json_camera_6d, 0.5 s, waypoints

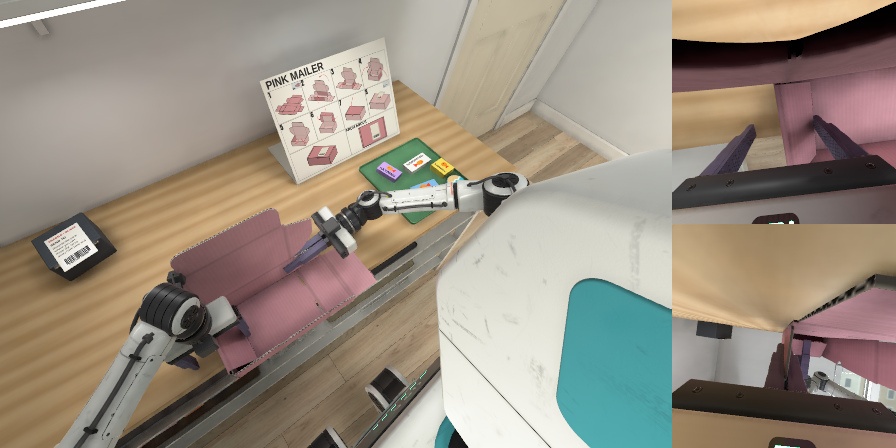R -118 103 763, -80 59 -12, 57 69 -44, 2. L -248 263 670, -3 54 84, 82 -47 33, 107. Base. Camera 744, 3 -54 -84
{"right": {"position": [-0.118, 0.103, 0.763], "rotation": [0.173, 0.420, 0.891, 0.575, 0.691, -0.438], "gripper": 0.002}, "left": {"position": [-0.248, 0.263, 0.670], "rotation": [-0.573, -0.697, 0.430, 0.819, -0.468, 0.333], "gripper": 0.107}, "base": [0.000, 0.000, 0.000]}

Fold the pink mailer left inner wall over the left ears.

{"right": {"position": [-0.117, 0.104, 0.765], "rotation": [0.173, 0.421, 0.891, 0.577, 0.689, -0.438], "gripper": 0.000}, "left": {"position": [-0.243, 0.260, 0.673], "rotation": [-0.576, -0.693, 0.433, 0.817, -0.473, 0.331], "gripper": 0.016}, "base": [0.000, 0.000, 0.000]}
